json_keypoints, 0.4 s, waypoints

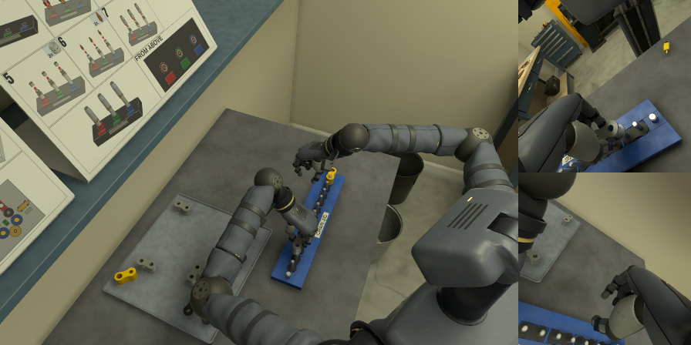R 580 -90 163, 0 0 -100, 91 42 0, 17, tips 15 25 125, 15 70 125, 6 43 74, -10 40 66, -21 40 59. L 443 22 81, 0 0 -100, 81 59 0, 0, tips 15 -35 124, 16 -55 125, 6 -45 62, -10 -42 56, -22 -41 51. Base. Camera -40 450 1056, 58 -35 -74, -51 -86 1
{"right": {"points": [579.8, -89.9, 283.4, 563.0, -97.5, 163.4, 596.5, -82.0, 163.4], "thumb": [15.1, 24.6, 124.5], "index": [15.1, 69.6, 125.2], "middle": [6.3, 43.4, 74.3], "ring": [-9.8, 40.2, 66.0], "little": [-21.0, 39.5, 59.1]}, "left": {"points": [442.0, 22.7, 200.6, 450.7, 28.3, 80.6, 434.4, 16.6, 80.6], "thumb": [15.1, -34.7, 123.9], "index": [16.3, -54.6, 125.0], "middle": [6.3, -44.9, 62.4], "ring": [-10.4, -42.0, 56.2], "little": [-22.0, -41.5, 51.1]}, "base": [0.0, 0.0, 0.000]}

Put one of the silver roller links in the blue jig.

{"right": {"points": [579.1, -89.6, 283.4, 563.3, -97.4, 163.3, 596.4, -82.0, 163.5], "thumb": [15.0, 24.8, 124.1], "index": [14.9, 69.4, 125.2], "middle": [6.1, 43.3, 74.0], "ring": [-9.6, 39.4, 65.0], "little": [-21.7, 39.5, 59.2]}, "left": {"points": [444.3, 23.4, 200.4, 451.1, 26.3, 80.2, 434.4, 13.7, 80.8], "thumb": [15.8, -43.3, 121.3], "index": [17.7, -46.7, 122.4], "middle": [6.2, -44.9, 62.2], "ring": [-10.7, -42.2, 56.1], "little": [-21.4, -41.1, 51.3]}}
